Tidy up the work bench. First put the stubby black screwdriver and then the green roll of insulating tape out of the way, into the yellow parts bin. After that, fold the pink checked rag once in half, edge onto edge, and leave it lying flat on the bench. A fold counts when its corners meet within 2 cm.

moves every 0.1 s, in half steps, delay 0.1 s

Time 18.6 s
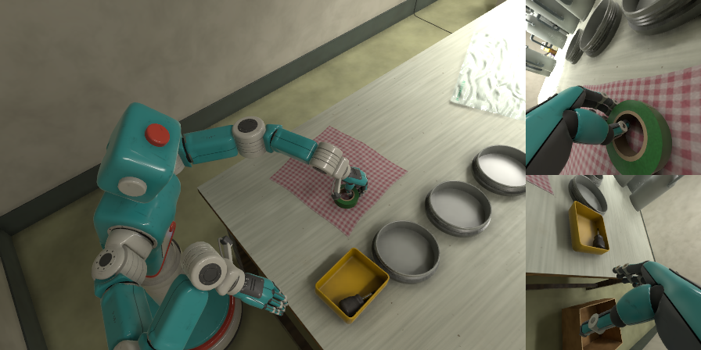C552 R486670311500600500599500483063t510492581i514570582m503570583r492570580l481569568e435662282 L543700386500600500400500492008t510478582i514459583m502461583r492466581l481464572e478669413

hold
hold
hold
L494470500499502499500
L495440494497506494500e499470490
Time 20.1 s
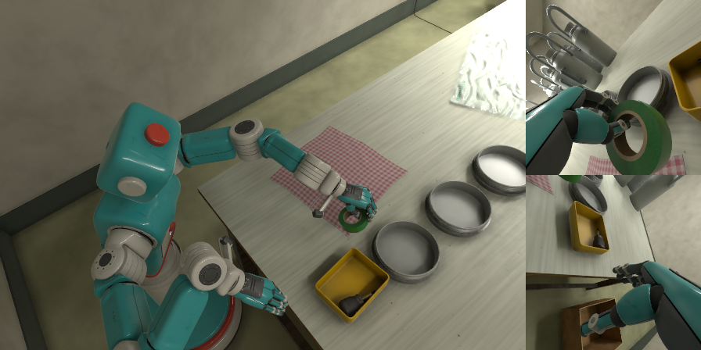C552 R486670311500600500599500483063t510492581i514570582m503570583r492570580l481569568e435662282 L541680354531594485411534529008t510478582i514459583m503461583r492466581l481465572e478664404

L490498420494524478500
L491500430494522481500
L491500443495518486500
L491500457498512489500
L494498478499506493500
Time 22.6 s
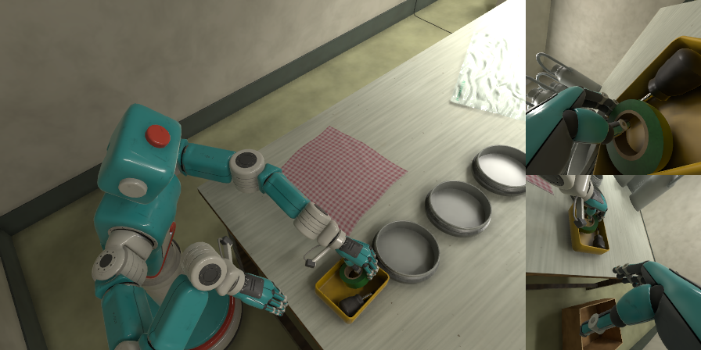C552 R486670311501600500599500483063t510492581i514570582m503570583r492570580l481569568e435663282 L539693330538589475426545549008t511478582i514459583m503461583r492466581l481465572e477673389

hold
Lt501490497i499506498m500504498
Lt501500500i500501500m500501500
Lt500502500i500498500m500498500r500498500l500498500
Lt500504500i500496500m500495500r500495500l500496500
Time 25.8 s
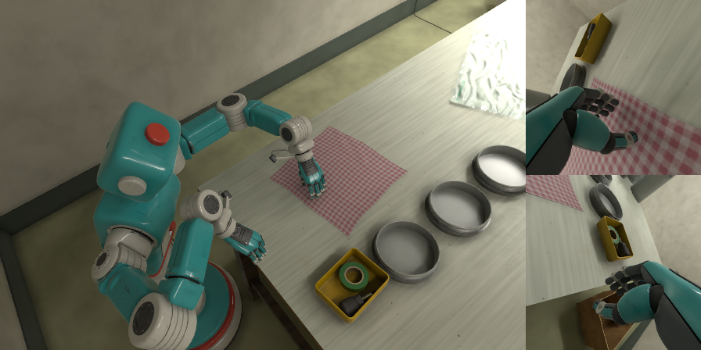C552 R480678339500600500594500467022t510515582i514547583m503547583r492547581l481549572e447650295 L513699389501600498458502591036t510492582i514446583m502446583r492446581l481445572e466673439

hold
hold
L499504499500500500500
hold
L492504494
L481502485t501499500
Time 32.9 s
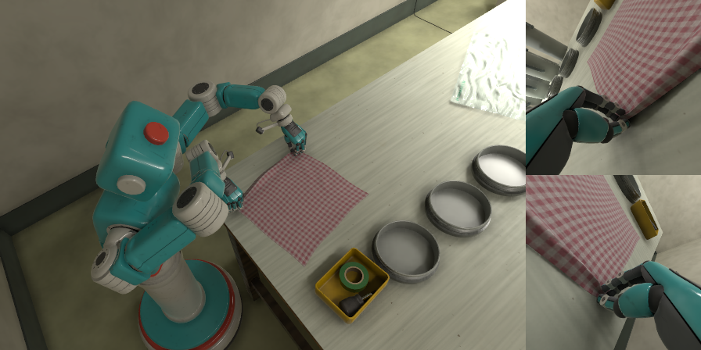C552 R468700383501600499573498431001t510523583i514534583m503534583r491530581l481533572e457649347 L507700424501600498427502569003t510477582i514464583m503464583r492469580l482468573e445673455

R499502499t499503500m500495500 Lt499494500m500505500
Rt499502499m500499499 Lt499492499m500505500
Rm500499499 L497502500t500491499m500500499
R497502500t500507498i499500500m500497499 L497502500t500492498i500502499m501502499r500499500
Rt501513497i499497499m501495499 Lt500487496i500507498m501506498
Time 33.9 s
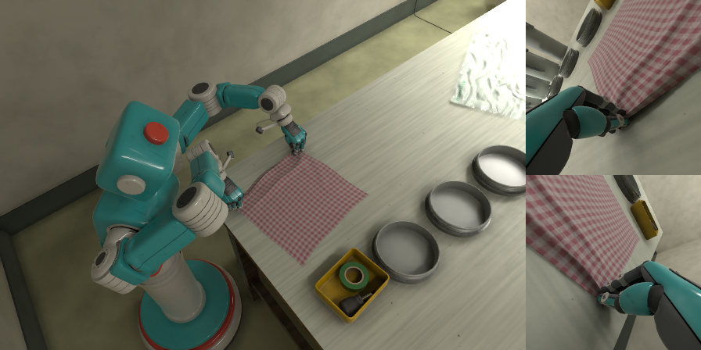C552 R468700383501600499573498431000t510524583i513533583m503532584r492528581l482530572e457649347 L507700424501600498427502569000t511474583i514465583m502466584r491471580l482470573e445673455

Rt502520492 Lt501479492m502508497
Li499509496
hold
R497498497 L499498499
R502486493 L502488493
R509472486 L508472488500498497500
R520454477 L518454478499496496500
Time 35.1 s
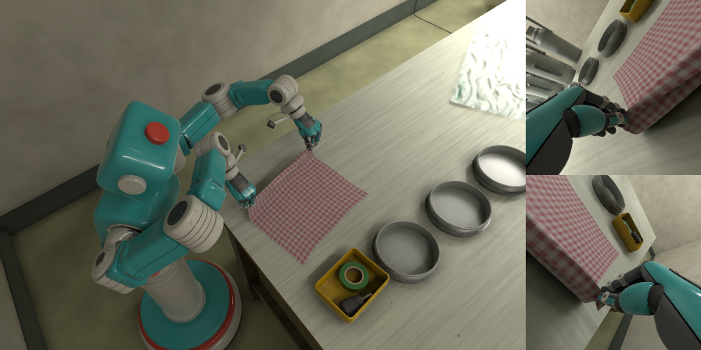C552 R479683372501600499573499431000t510525583i513533583m503532584r492528581l482530572e456643335 L518683414507600495424509564000t512472583i514463584m502468584r492472580l482470573e456670449

R529478466e494492478 L527476467
R506492489 L506490489499498499500
hold
hold
hold
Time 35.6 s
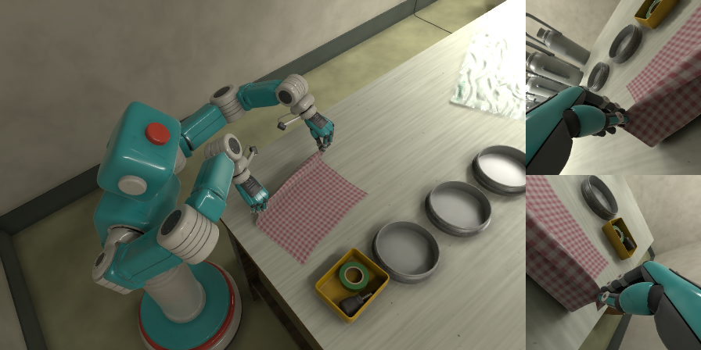C552 R485679367501600499573499431000t510525583i513533583m503532584r492528581l482530572e455640329 L524679408510599493422512562000t512472583i514463584m502468584r492472580l482470573e463668442

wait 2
R518498481e498496491 L517498480496496496500
R537498461e498498480 L536498459492494491500
R549508447 L549508447493492490500
R554524443500502500500 L552522444493492490500
R552540447 L551536446493492490500
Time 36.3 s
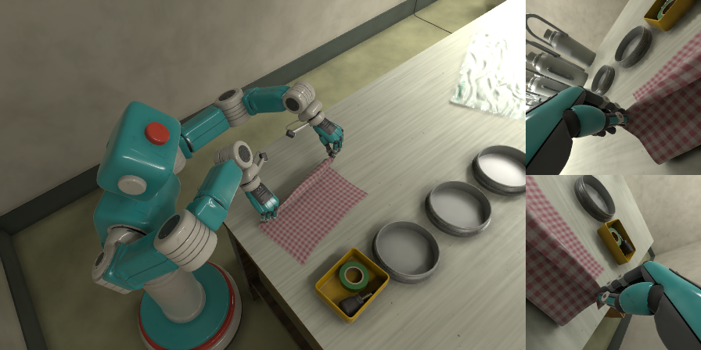C552 R492680360501600499573499431000t510525583i513533583m503532584r492528581l482530572e455640325 L531679401515598490421518558000t512472583i514463584m502468584r492472580l482470573e468668437

R548550451 L546548447495492491500
R542556457 L539556454495492494500
R534558463 L533558462496494496500
R524552473 L524550473
R515540481 L514540482
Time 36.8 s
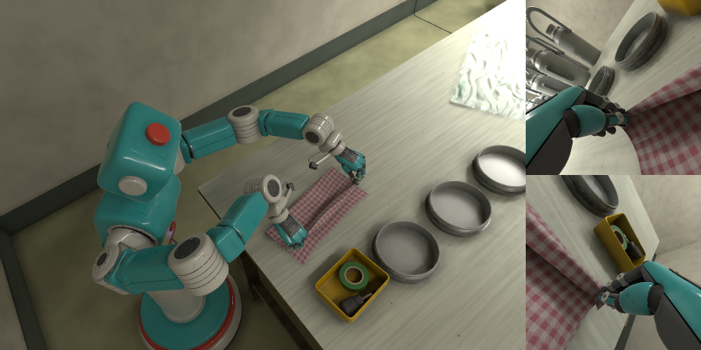C552 R505693348500600499572499431000t510525583i513533583m503532584r492528581l482530572e459649319 L544692389521597486418525552000t512472583i514463584m502468584r492472580l482470573e474674426

R505522490 L502522490
hold
hold
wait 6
Rt501516493i500494497m500496497r500502500l499501500 Lt499483493i499510496m501505497r500498500l499498500
Rt500506497i501502499m500504499r499507501l498506501 L494498500t499495497i500502498m500497498r499493501l498493501
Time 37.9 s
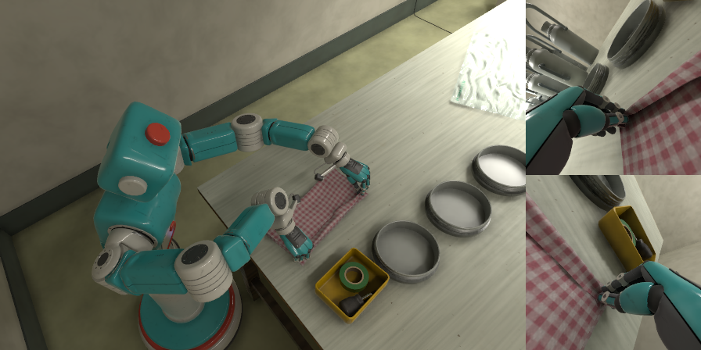C552 R507699346500600499572499431000t510525583i513533583m503532584r492528581l482530572e460652318 L546698386522597486418526552000t512472583i514463584m502468584r492472580l482470573e476676423

Rt500494499i501510500m500511499r499517501l499514501 Lt498508499i500493499m500488500r499484501l498486501
Rt500489500i501512500m500514500r500515500l500516500 Lt497513499i500491499m500486500r500484500l499485500
Rt500488500i500511500m500512500r501511499 Lt497514499i500490499m500487499l501490499
Rt500493500i500506500r501505499l501505499 Lt499508500i500495500m500494499r501494499l501495499
Ri500502500m500502500l501503499 Lm500499499l501497499
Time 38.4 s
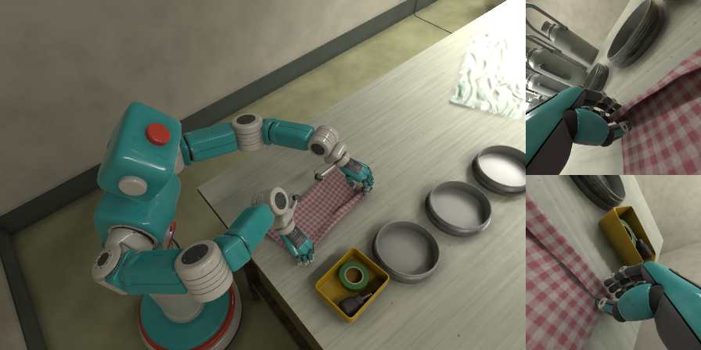C552 R507699346500600499572499431018t510517582i514545583m503545583r491544581l481546573e460652318 L546698387522597486418526551018t510482582i514455582m503454583r491455581l481454573e475676423

hold
R499498499r500501500l500501500
R499496499 L494496497
R499494496 L496494496
R499494496497500497500 L499492496
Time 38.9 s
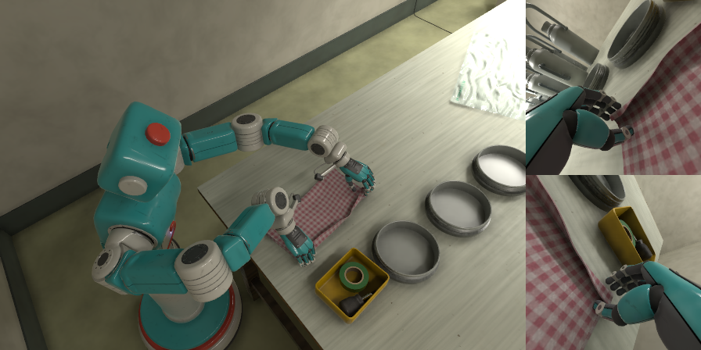C552 R507698346500600499572499431023t510515582i514547583m503547583r492547580l482548572e460652318 L546698386522597486418526552023t510485582i514453583m503453582r492453580l482451572e475676423

R500494494496500496500 L500490494
R503492494495500494500 L499492493
R503492492492500491500 L502494490
R506494489489500488500 L506496489
R508498488491500490500 L508500488
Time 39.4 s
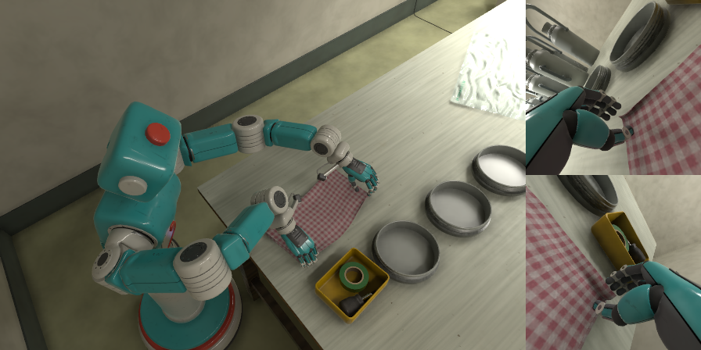C552 R509697344506600494572491431023t510515582i514547583m503547583r492547580l482548572e460651318 L548696385522597486418526552023t510485582i514453583m503453582r492453580l482451572e476675420

R509504486 L508504485
R509508486 L506508486
R509512486 L505510487
R506510489 L500508492
L497504494
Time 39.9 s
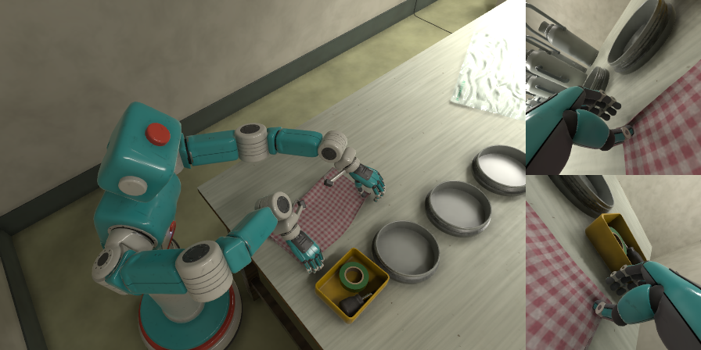C552 R512699341509599491571487431023t510515582i514547583m503547583r492547580l482548572e461652318 L551698382522597486418526552023t510485582i514453583m503453582r492453580l482451572e478674412

R499494499 L493494498
R496482501 L490482501
R491472505 L486470505
R485464511 L480462510
R485466511 L478468512
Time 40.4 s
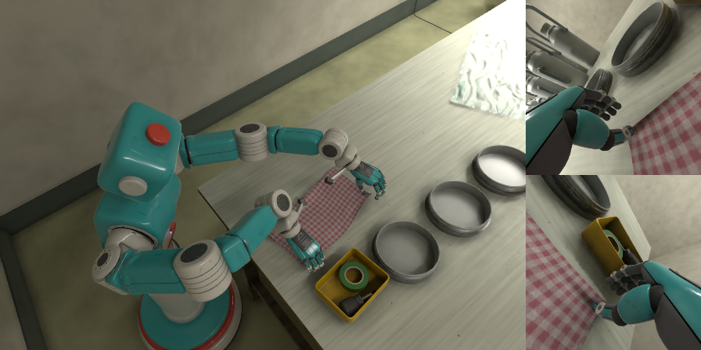C552 R511695341509599491571487431023t510515582i514547583m503547583r492547580l482548572e460651318 L551694382522597486418526552023t510485582i514453583m503453582r492453580l482451572e478673411

R490482507 L484482506
hold
hold
hold
R486472491 L484472509e500482508
R475444482 L474446519
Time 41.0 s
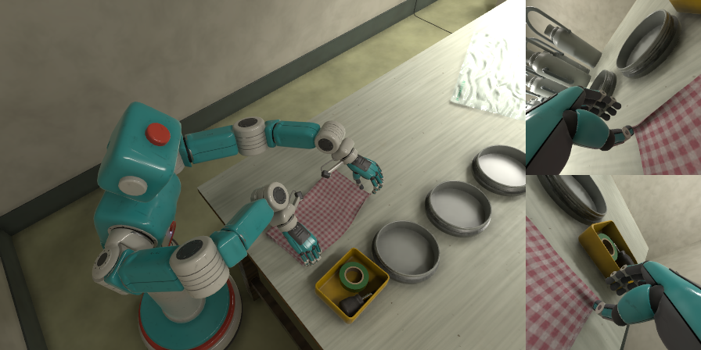C552 R510692343509599491571487431023t510515582i514547583m503547583r492547580l482548572e459649319 L549691383522597486418526552023t510485582i514453583m503453582r492453580l482451572e478672415

R463432471 L460432528
R456434464 L453432535
R454442461 L451440539
R454452461 L456450538
R459460467 L460460533
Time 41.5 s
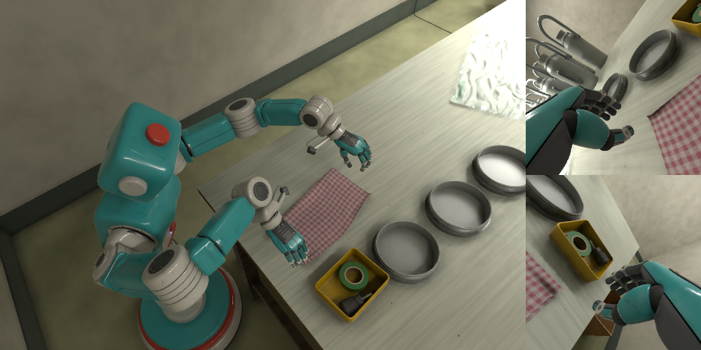C552 R501676336510599491571487431023t510515582i514547583m503547583r492547580l482548572e451641310 L540676391522597486418526551023t510485582i514453583m503453582r492453580l482451572e473665427

R467468473 L465468527
R480482483 L478482515
R490494492
hold
hold
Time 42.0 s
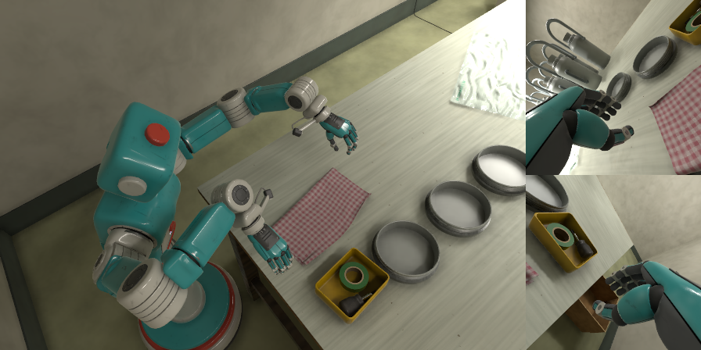C552 R495670330510599491571487431023t510515582i514547583m503547583r492547580l482548572e445639304 L534669397522597486418526552023t510485582i514453583m503453582r492453580l482451572e470663433

hold
hold
hold
hold
hold
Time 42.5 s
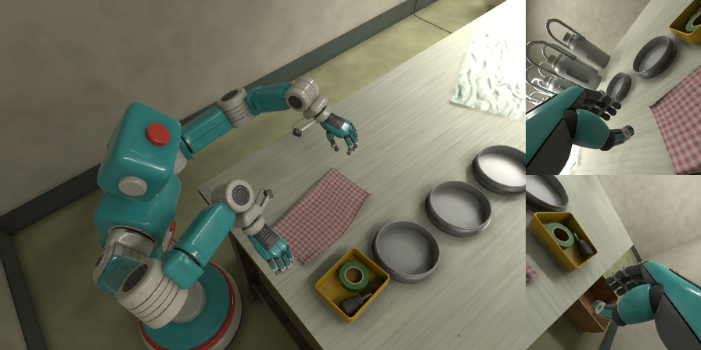C552 R495670330509599491571487431023t510515582i514547583m503547583r492547580l482548572e445639304 L534669397522597486418526552023t510485582i514453583m503453582r492453580l482451572e470663433

hold
hold
hold
hold
hold
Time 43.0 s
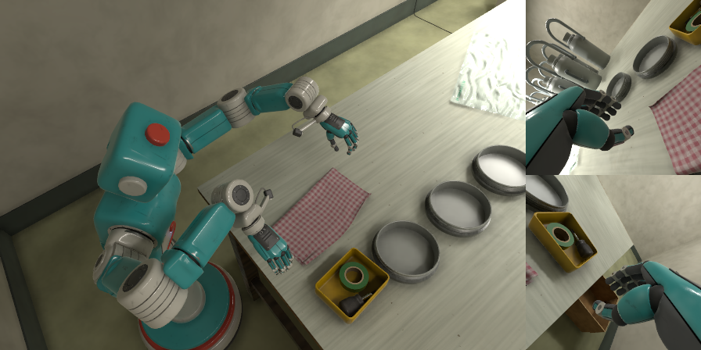C552 R495670330509599491571487431023t510515582i514547583m503547583r492547580l482548572e445639304 L534669397522597486418526552023t510485582i514453583m503453582r492453580l482451572e470663433

done
